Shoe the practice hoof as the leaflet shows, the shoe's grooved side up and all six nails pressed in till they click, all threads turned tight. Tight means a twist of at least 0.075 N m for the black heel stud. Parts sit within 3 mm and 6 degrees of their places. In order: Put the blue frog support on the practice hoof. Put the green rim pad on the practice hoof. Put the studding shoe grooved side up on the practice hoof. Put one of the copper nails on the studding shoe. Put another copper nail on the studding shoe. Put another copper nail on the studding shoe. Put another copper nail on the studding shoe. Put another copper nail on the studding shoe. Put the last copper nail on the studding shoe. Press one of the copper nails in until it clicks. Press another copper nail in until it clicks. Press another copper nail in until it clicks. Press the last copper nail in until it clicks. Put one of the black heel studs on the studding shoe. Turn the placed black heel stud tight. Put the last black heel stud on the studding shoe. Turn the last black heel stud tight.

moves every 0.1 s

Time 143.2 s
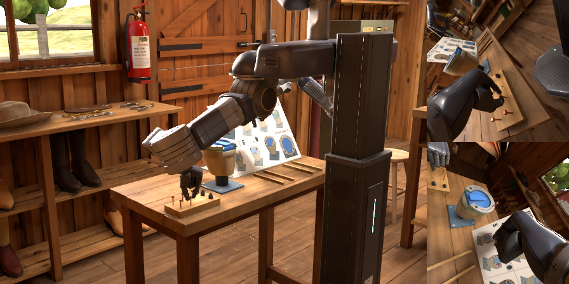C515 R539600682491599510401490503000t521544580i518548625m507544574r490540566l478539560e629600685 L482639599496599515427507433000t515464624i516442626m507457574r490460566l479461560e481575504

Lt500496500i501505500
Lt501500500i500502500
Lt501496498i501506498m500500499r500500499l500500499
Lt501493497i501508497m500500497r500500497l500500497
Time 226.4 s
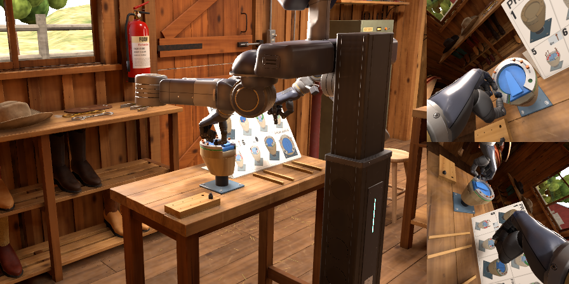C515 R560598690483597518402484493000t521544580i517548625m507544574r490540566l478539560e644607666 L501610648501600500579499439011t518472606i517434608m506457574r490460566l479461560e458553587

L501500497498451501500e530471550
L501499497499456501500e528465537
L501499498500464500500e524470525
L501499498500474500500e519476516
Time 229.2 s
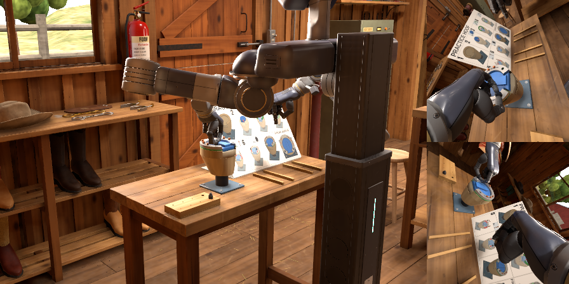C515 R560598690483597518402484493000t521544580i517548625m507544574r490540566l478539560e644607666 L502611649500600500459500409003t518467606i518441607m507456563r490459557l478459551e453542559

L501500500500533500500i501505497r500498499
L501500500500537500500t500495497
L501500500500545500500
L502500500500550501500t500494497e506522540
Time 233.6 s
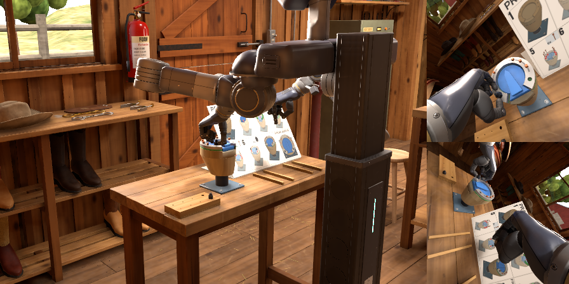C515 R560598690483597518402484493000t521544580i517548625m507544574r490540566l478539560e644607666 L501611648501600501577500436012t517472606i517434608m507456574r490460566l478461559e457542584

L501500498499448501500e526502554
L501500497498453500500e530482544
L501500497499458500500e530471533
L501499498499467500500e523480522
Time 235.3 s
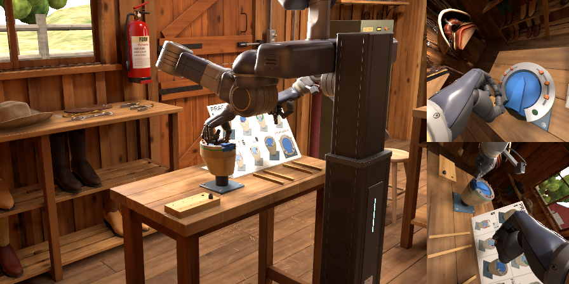C515 R560599690483597518402484493000t521544580i517548625m507544574r490540566l478539560e644607666 L502611648500600500600500498003t518467606i519441607m507456572r490459564l479460558e472532604

L499499499500538500500i503517489m500500497r500500497e486488475
L499499500501546500500t502483491i502517490m500500497r500500497l500500498
L499499500501550500500t502485492i503515492m500500497r500500497l500500498e472503453
L499500500500550500500t502487493i503513493m500500497r500500497l500500498
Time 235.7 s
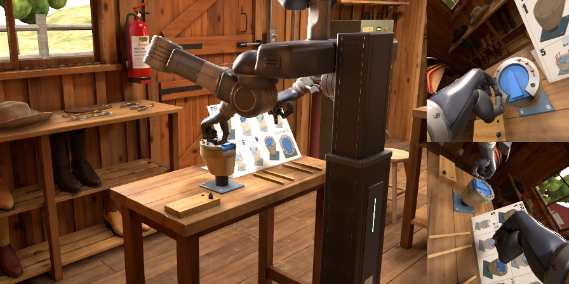C515 R560598690483597518402484493000t521544580i517548625m507544574r490540566l478539560e644607666 L502611648500600500577500436002t517467606i519442608m507456568r490460561l479460555e463529589

L499500500500548500500t501490494i501510494m500500497l500499498
L500500500500543500500t501492496i501508496m500500497r500499497l500499498e482512451
L500500500500538500500t501494497i501506497m500500497l500499498e486518459
L500500500500536499500t501495497i501505497l500499498e491514466
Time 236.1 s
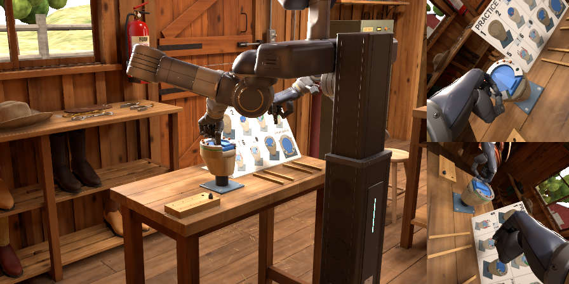C515 R560598690483597518402484493000t521544580i517548625m507544574r490540566l478539560e644607666 L501611648500600499520499402003t518467606i518442608m507456565r490459558l478459552e456534568

L500500500501533499500t501496498m500499498r499499499e495511475
L500500500501531500500t500497498i501504498e495515482
L500500500500530500500r499499499
L500500500500530500500r500499499e496524494
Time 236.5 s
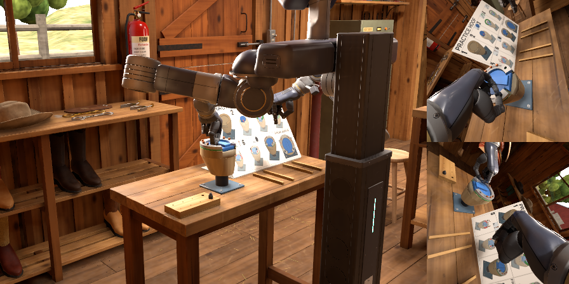C515 R560598690483597518402484493000t521544580i517548625m507544574r490540566l478539560e644607666 L501611649500600499472499404003t518467606i518441608m507455563r490458557l478458551e454539559

L501500501501532500500i501505498
L501500500501533500500
L501500500500536501500
L501500500500544501500
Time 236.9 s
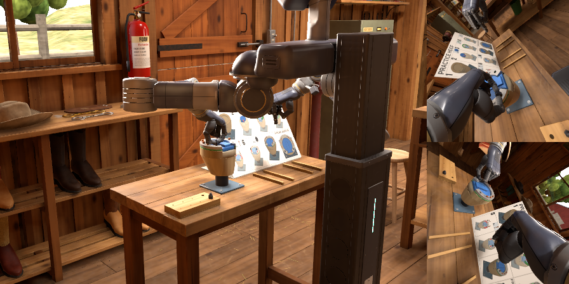C515 R559598690483597519402484493000t521544580i517548625m507544574r490540566l478539560e644607666 L502611649500600500429500430003t518467606i519442608m507455563r490458556l478458551e452554561

L502500500500551500500e505523537
L502500499499553500500
L502500499499553501500e513502552
L502500498500553501500i500504498
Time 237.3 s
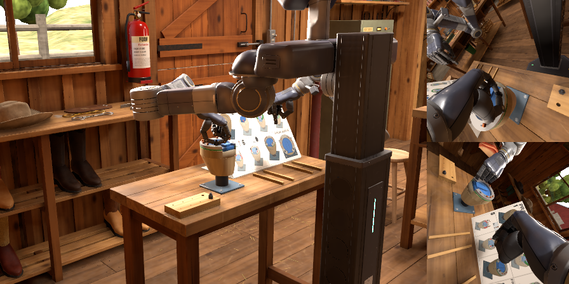C515 R559598690483597519402484493000t521544580i517548625m507544574r490540566l478539560e644607666 L502611649501600500400501501003t518467606i519441608m507455563r490458556l478458551e456560580

L502500498500552501500m500500501e519494548
L501500498499548501500
L501500498499540501500r500500501e519489536
L501500498500531501500e514483524
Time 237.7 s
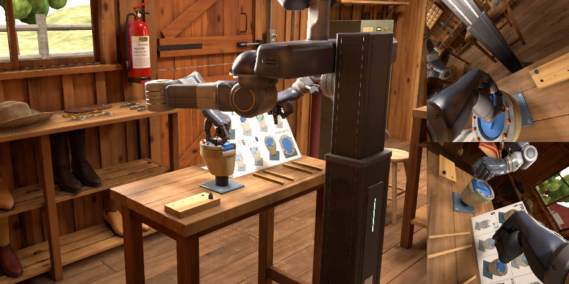C515 R560598690483597518402484493000t521544580i517548625m507544574r490540566l478539560e644607666 L503611649501600500424501566003t518467606i518441608m507455563r490458556l478458551e463557597

L500500498500521501500
L500500498499510502500i501505497r500499499
Lm500500499
hold
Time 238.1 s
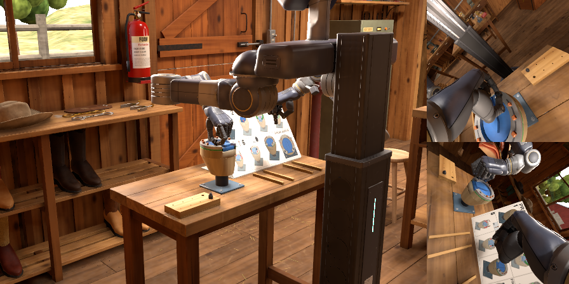C515 R560598690483597518402484493000t521544580i517548625m507544574r490540566l478539560e644607666 L503611649500600500438500579003t518467606i518441608m507455563r490457556l478458551e465554601

Lt500496498i501506497
hold
Lt500495498
hold
L499500498
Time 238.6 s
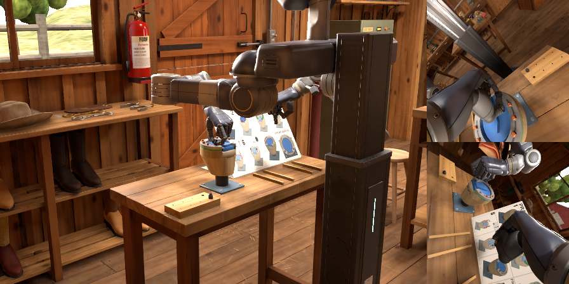C515 R560598690483597518402484493000t521544580i517548625m507544574r490540566l478539560e644607666 L503611649500600500438500579003t518466606i518441608m507455563r490457556l478458551e465554601

hold
L500500498
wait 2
Le500507499
Le500515499
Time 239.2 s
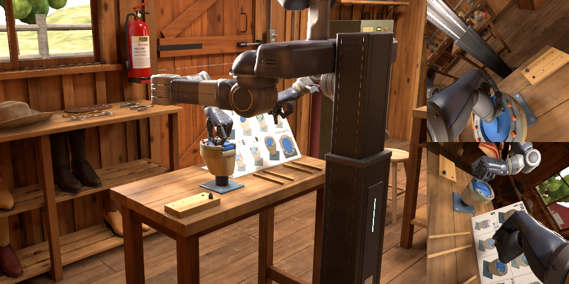C515 R560598690483597518402484493000t521544580i517548625m507544574r490540566l478539560e644607666 L503611649500600500438500579003t518467606i518441608m507455563r490457556l478458551e465556601

Le501521499
Le503525500
R500499499 Lt500497499i501504498
Lt500499500i500501500
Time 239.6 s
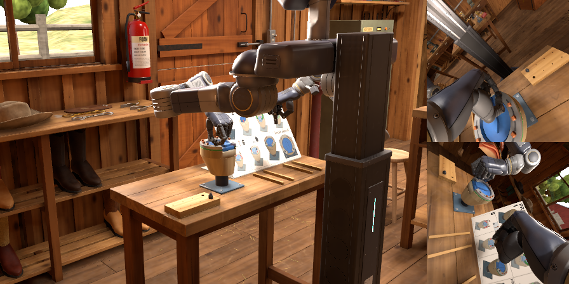C515 R560598690483597518402484493000t521544580i517548625m507544574r490540566l478539560e644607666 L503611648500600500438500579003t518467606i518441608m507455563r490457556l478458551e466564601

L500500498500497500500t500501500i500499500e498496498
L500500499500489500500t500503501i499497500e494488494
L500500499501479500500t500504500i500496500e489483487
L499499499501468500500t500505500i499494500m500501502r500501501l500501501e484489475
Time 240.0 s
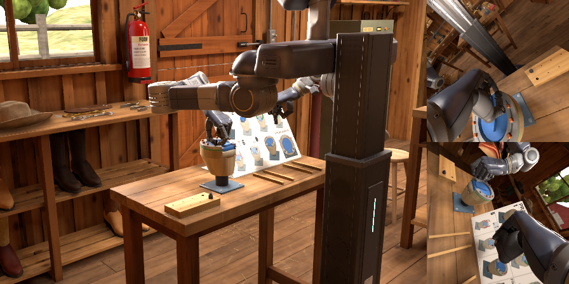C515 R560599690483597518402484493000t521544580i517548625m507544574r490540566l478539560e644607666 L503611649500600500426500567007t518469607i518439608m507455563r490457556l478458551e463559598

L498499499500459500500m500501506r500500503l500500503
L499500499500453499500t500501500m500502507r500501504l500501503
L499499500501449499500m500501507r500503505l501502506
L498499500501448500500m500500506r500502506e485504450
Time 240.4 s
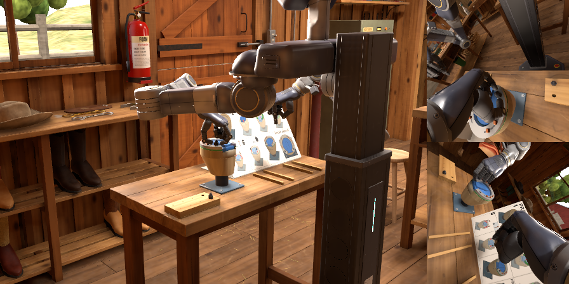C515 R560598690483597518402484493000t521544580i517548625m507544574r490540566l478539560e644607666 L502611649500600500400500503011t518472607i517434608m507457570r490459560l478460555e456562580

L498499499501448500500l500500503
L499499499500448500500r500499503l500500502e492489457
L500499499500450499500r500500502
L500499499501457499500e498473476
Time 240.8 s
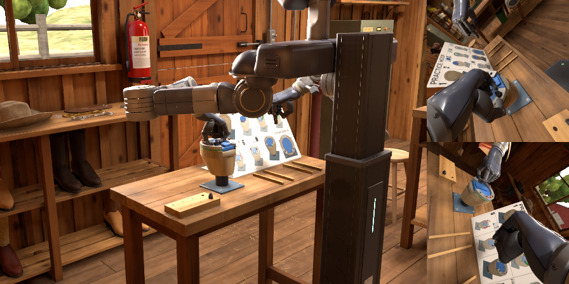C515 R560598690483597518402484493000t521544580i517548625m507544574r490540566l478539560e644607666 L502611649500600499428499431012t518472607i517434608m507457574r490459565l478461559e453557561

L500499498501462500500l501500501
L500499498500465500500
L500500499500467499500e504464504
L500500499500468499500
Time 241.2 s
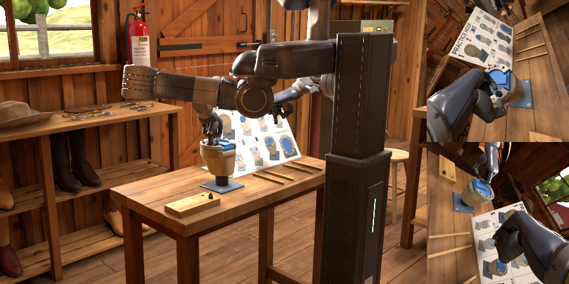C515 R560598690483597518402484493000t521544580i517548625m507544574r490540566l478539560e644607666 L501611648500600500474500403012t518472607i517434608m507457574r490460566l479461559e453542559

L501499498500468500500
L501499498500465500500
L500499499500461500500
L499499500500457500500e505508542
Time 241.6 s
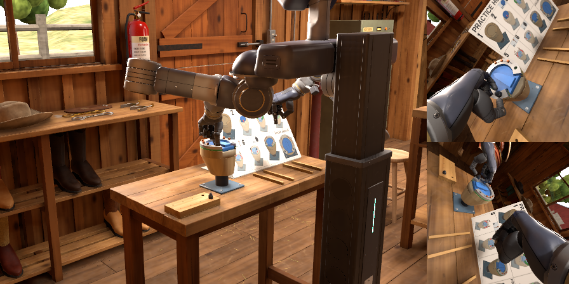C515 R560598690483597518402484493000t521544580i517548625m507544574r490540566l478539560e644607666 L501611648500600499527499404012t518472607i517434608m507457574r490460566l479461560e454541568

L500500499500452500500e511505553
L501500498500448500500
L501500498500447500500e522509557
L502500498499449501500e527493552
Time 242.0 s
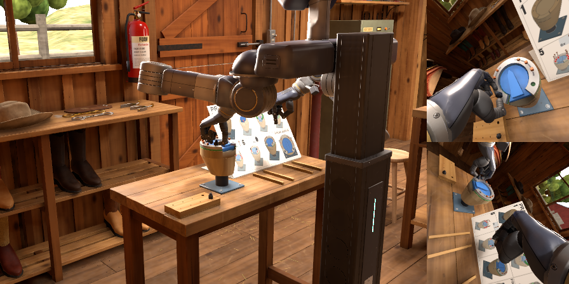C515 R560598690483597518402484493000t521544580i517548625m507544574r490540566l478539560e644607666 L501611648501600501586500449012t518472607i517434608m507457574r490460566l479461560e460545591

L502500497498454501500e531477543
L502499498499461500500e527471529
L501499498500470500500e521475518
L500500498500481500500
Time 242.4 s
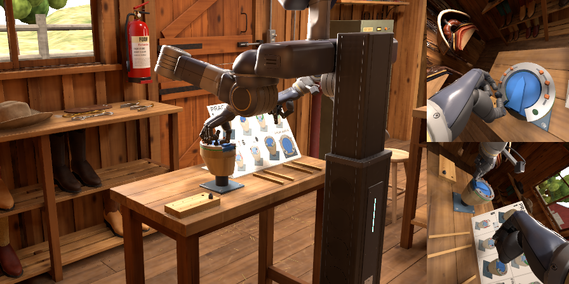C515 R560598690483597518402484493000t521544580i517548625m507544574r490540566l478539560e644607666 L502611647500600500600500506012t518472607i517434608m507457574r490460566l479461560e471534605

L500500499499492500500
L500500499499498499500
hold
hold
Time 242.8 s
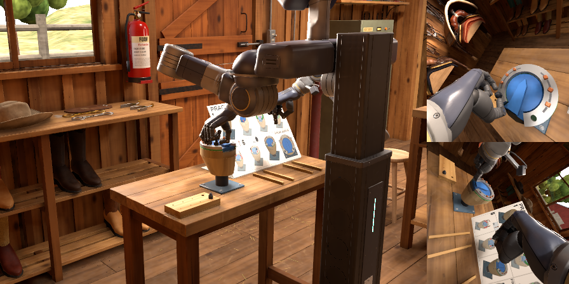C515 R560598690483597518402484493000t521544580i517548625m507544574r490540566l478539560e644607666 L502611647500600500599500514012t518472607i517434608m507457574r490460566l479461560e472535606

Lt500495500i501505500
L500499498501501501500
Li501505500
L500499499500502500500t499500500i500502500
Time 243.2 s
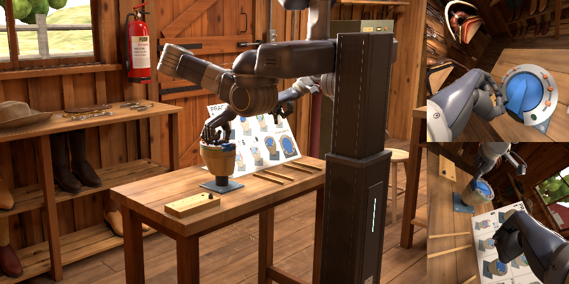C515 R560598690483597518402484493000t521544580i517548625m507544574r490540566l478539560e644607666 L502611647500600500599500513005t518468607i518439608m507457574r490460566l479461560e472534606

L500500499500509500500t500497497i501505497r500500499l500500499
L499500499500518500500t501489494i502511493m500500497r500500497l500500497e495492491
L499499499500528500500t503481489i504518488
L499499499500537500500t502481489m500500497r500500497e485487475
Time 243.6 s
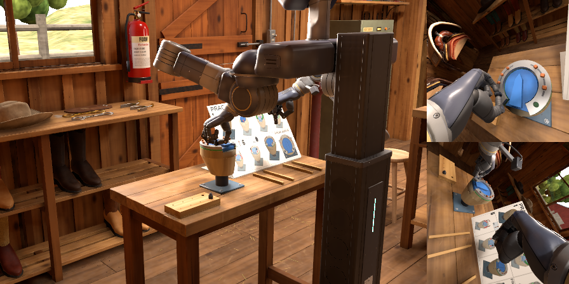C515 R560598690483597518402484493000t521544580i517548625m507544574r490540566l478539560e644607666 L502611648500600500598500479003t517467606i518441607m507456571r490460563l479461557e470532602

L499499499500545500500t503480489i504518489m500500497r500500497l501500498
L499499499500550500500t503482490i504517490m500500497l501499498
L499500500500552499500t502484491i503516491m500500497r500500497l501499498e471505444
L499500500501551499500t502486492i503514492m500500497r500500497l500500498
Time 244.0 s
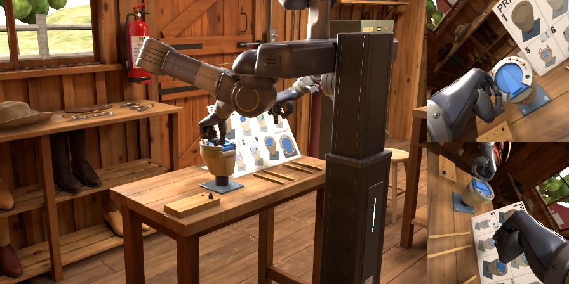C515 R560598690483597518402484493000t521544580i517548625m507544574r490540566l478539560e644607666 L501611648500600499556499417002t517466606i519442607m507456568r490460560l479460555e461530583

L500500500501545500500t502488493i502512494m500500497l500500498e481514448
L500500500501538500500t502490494i502510495m500500497r500499497l500500498
L500500500500535499500t502491495i502509495m500500497l500499498e492513467
L500500500500533500500t501492496i501508496m500499498e493517475
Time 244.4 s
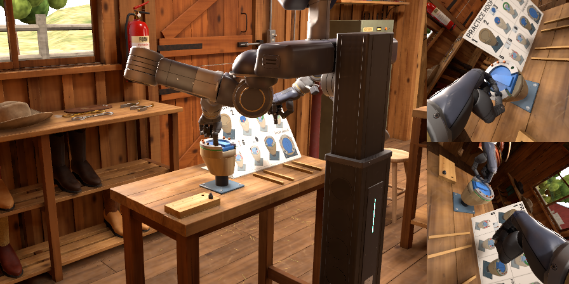C515 R560598690483597518402484493000t521544580i517548625m507544574r490540566l478539560e644607666 L501611648500600499500499400002t518467606i519442607m507456564r491459557l479459552e455534564

L501500500501531500500t501493496i501507496r499499499e494519481
L500500500501530500500t501494497i501506497l500499499
L500500501500530500500r499499499e496524495
L501500501500531501500r500498499
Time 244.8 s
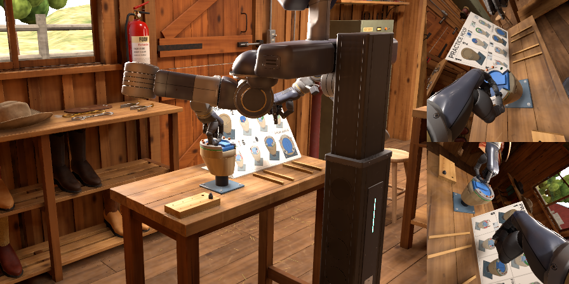C515 R560598690483597519402484493000t521544580i517548625m507544574r490540566l478539560e644607666 L501611649500600499455500411003t518467606i519441607m507455563r490458556l478458551e453543559

L501499500501533500500
L501500500500537500500
L501500500500544501500
L502500499500550501500t500495497e505521537
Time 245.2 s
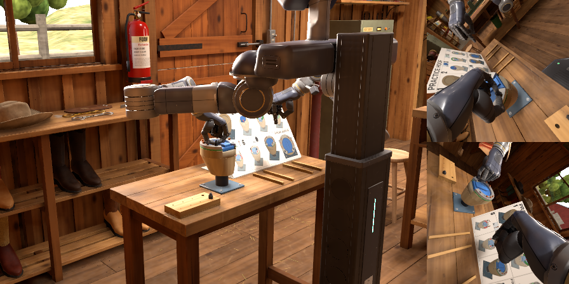C515 R560598690483597519402484493000t521544580i517548625m507544574r490540566l478539560e644607666 L502611649500600500412500453003t518467606i519441607m507455563r490457556l478458551e453557564

L502500499500553500500i501505497
L502500499499554500500e513505551
L502500498500553501500e516497551
L502500498500551501500t500494497i501506497
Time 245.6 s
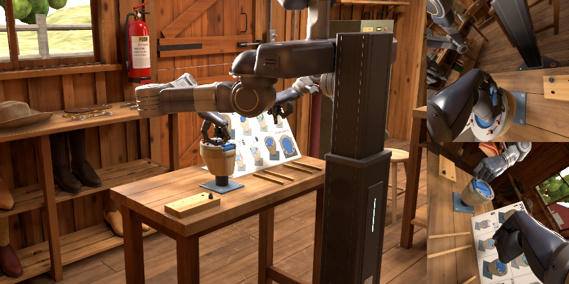C515 R559598690483597518402484493000t521544580i517548625m507544574r490540566l478539560e644607666 L503611649501600501405500531003t518466606i519441607m507455563r490457556l478458551e457560585

L502500498499547501500i501507497e520494542
L501500498500540501500t500493497e518486535
L500500498500531502500e514482524
L500500498500521502500
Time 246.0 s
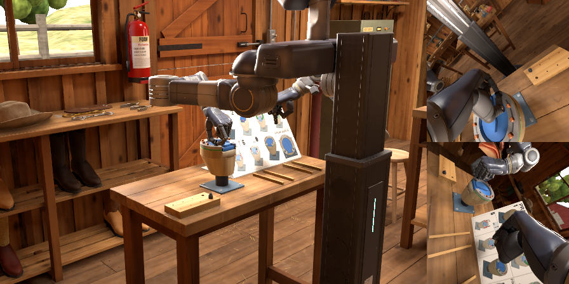C515 R560598690483597518402484493000t521544580i517548625m507544574r490540566l478539560e644607666 L503611649500600500435500576003t518466606i518441608m507455563r490457556l478458551e464555599

L500500498500510501500t500494497
hold
Li501506497
Lt500495497
hold
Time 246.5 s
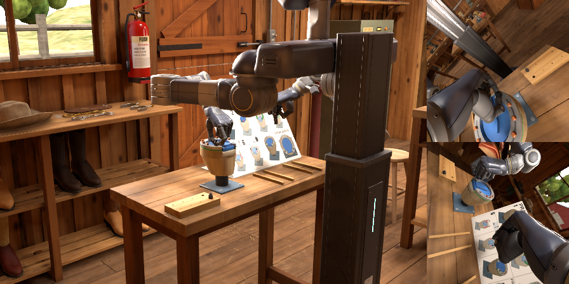C515 R560598690483597518402484493000t521544580i517548625m507544574r490540566l478539560e644607666 L503611649500600500439500579003t518466606i518441607m507455563r490457556l478458551e465555601

Le500510499
Le501519500
Le502522500
Lt500496498i501505498e503522500
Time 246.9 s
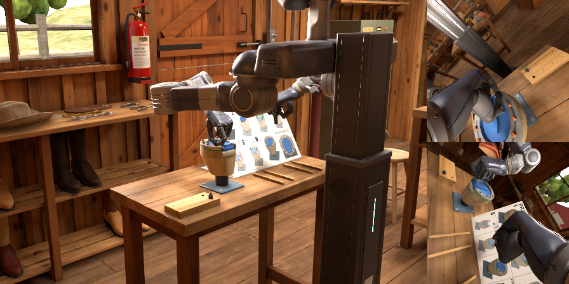C515 R560598690483597518402484493000t521544580i517548625m507544574r490540566l478539560e644607666 L503611648500600500439500579003t518466606i518441607m507455563r490457556l478458551e466561601

Lt500498499i500502499
L500500499500499500500t500501500i500499500
L500500499500493500500t500502500i500498500e496489497
L500499499500484500500t500504501i500497500e491483490
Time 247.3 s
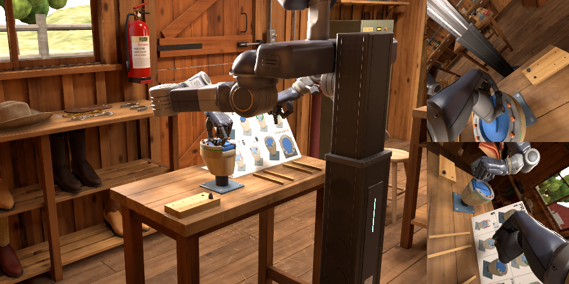C515 R560598690483597518402484493000t521544580i517548625m507544574r490540566l478539560e644607666 L503611649500600500432500574005t518468606i518440608m507455563r490457556l478458551e465563600

L500499499500473500500t500505501i500496500e487486482
L499500499500464500500t500504500i499495500m500501504r500502504l500501503e484493474
L498500499500456500500m500500506
L499499499501450500500m500500506r500502507l501502506
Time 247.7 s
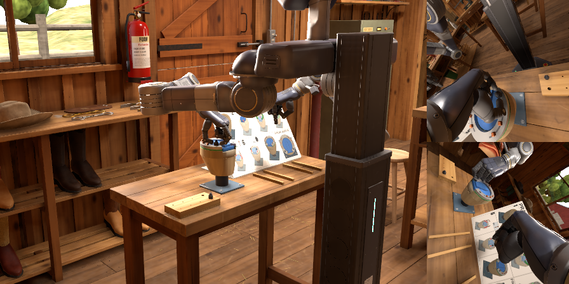C515 R560598690483597518402484493000t521544580i517548625m507544574r490540566l478539560e644607666 L503611649499600499403499523012t517472606i517435608m507456568r490459559l478459553e459560589

L499499499501448499500m499500506
L498499499501448499500m499501505l500500503e487504450
L498499499501448500500r500500502l500500502
L499499499500448500500m500500502r500500502l500500502e494486461
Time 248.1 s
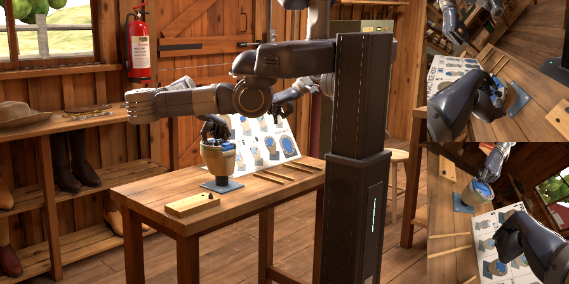C515 R559598690483597518402484493000t521544580i517548625m507544574r490540566l478539560e644607666 L502611649499600500416499446012t518472606i517434608m506457573r490459564l478460558e453561567

L500499499501453499500r500500502e496476469
L500499499501460499500
L500499499500464500500m500500501l500501501
L500499499500466500500e503466502
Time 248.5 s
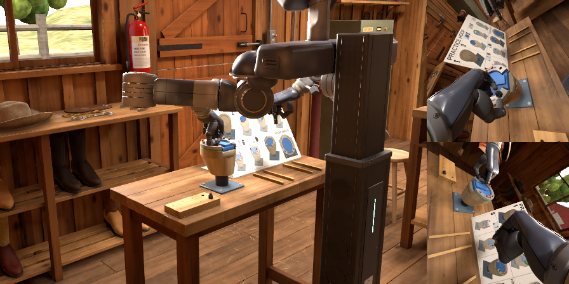C515 R560598690483597518402484493000t521544580i517548625m507544574r490540566l478539560e644607666 L501611649499600499463499407012t518472606i517434608m506457574r490459565l478461559e453549558

L501500498500468499500e504469507
L501500498500469499500
L500500498500467500500
L500499499500463500500
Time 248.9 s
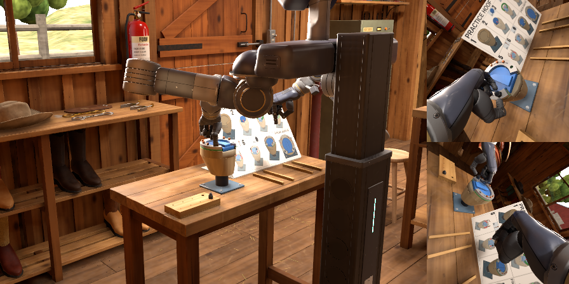C515 R560598690483597518402484493000t521544580i517548625m507544574r490540566l478539560e644607666 L501611648500600499511499401012t518472606i517434608m506457574r490459565l478461560e454541562

L500499500501459500500
L500499499501454500500e508507548
L500499498500450500500
L501500498499447500500e522508561
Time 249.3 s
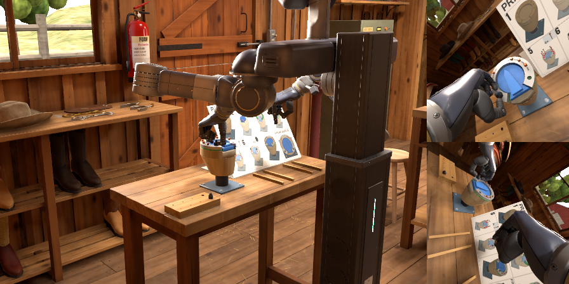C515 R560598690483597519402484493000t521544580i517548625m507544574r490540566l478539560e644607665 L501611648501600501574500433012t518472606i517434608m506457574r490459565l478461560e456545582

L502501498499447500500e526503557
L502500498499451501500e529487548
L501500497499457501500e530473537
L501499498499466500500e523473523
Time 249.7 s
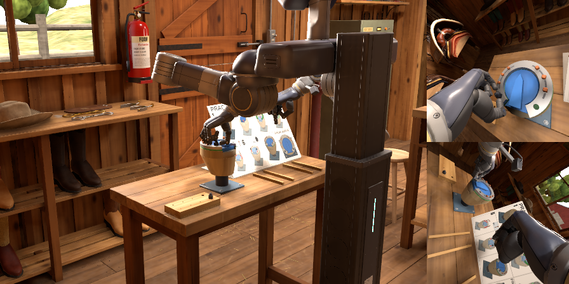C515 R560599690483597518402484493000t521544580i517548625m507544574r490540566l478539560e644607666 L502611648500600500600500496012t518472606i517434608m506457574r490459565l478461560e468540603

L501498498500475500500e518478514
L500499498500487500500
L500500499500496500500e503495502
hold
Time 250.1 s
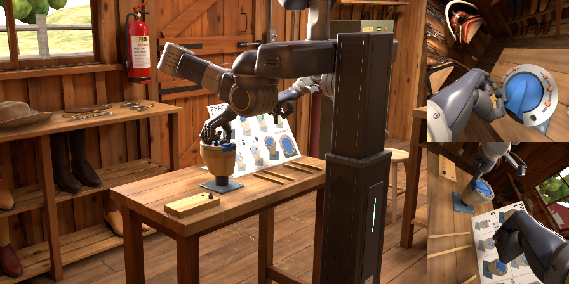C515 R560598690483597518402484493000t521544580i517548625m507544574r490540566l478539560e644607666 L502611647499600500599501514012t518472606i517434608m506457574r490459565l478461560e473534607

hold
Lt500497500i500503500
L500499499500501499500t500495500i501505500
hold
